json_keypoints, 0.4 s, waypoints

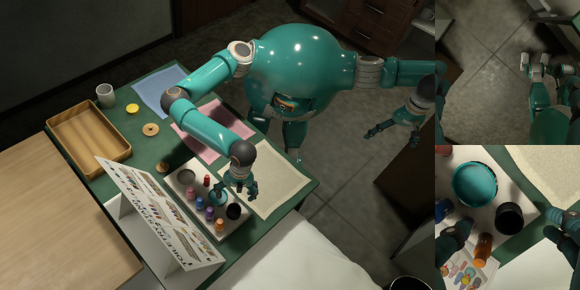R 561 -185 118, 1 0 -100, -16 99 0, 81, tips 0 -50 145, 12 49 147, -12 49 147. L 331 302 223, 0 0 -100, 0 -100 0, 126, tips 0 75 145, 12 -74 147, -12 -74 147. Base. Camera 1049 -225 1057, -58 -3 -81, -13 99 5
{"right": {"points": [560.3, -184.9, 237.7, 569.0, -234.7, 117.7, 553.0, -134.7, 117.8], "thumb": [0.0, -49.7, 145.4], "index": [11.5, 48.8, 146.7], "middle": [-11.5, 48.7, 146.6]}, "left": {"points": [331.5, 302.0, 342.6, 331.5, 228.8, 222.7, 331.3, 374.9, 222.5], "thumb": [0.0, 75.1, 145.4], "index": [11.5, -74.0, 146.6], "middle": [-11.5, -74.0, 146.6]}, "base": [0.0, 0.0, 0.000]}

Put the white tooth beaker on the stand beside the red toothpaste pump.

{"right": {"points": [470.2, -304.0, 255.2, 490.3, -351.3, 135.4, 449.7, -257.6, 135.1], "thumb": [0.0, -50.6, 145.3], "index": [11.5, 49.2, 146.7], "middle": [-11.5, 49.1, 146.6]}, "left": {"points": [331.0, 301.8, 342.8, 331.1, 228.6, 222.9, 330.8, 374.7, 222.8]}}
